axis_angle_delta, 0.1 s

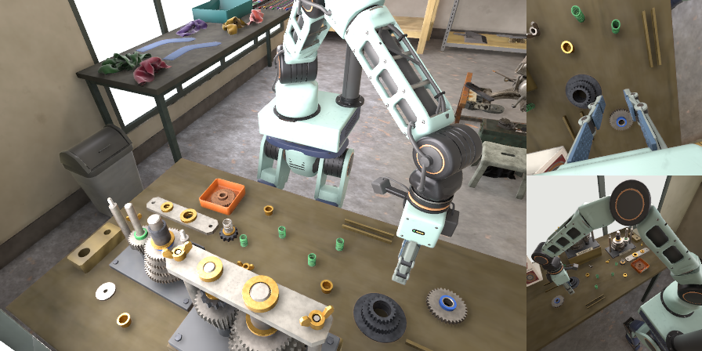R 408 414 82, -1 -1 -100, -100 -1 1, 44. Base. Camera 855 392 649, -64 -42 -64, -50 87 -7

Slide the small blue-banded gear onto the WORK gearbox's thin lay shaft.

position: 0.6 5.2 -0.1; rotation: 0.83 -0.55 0.06 0.5; gripper: 4.4
base: 0.0 0.0 0.0
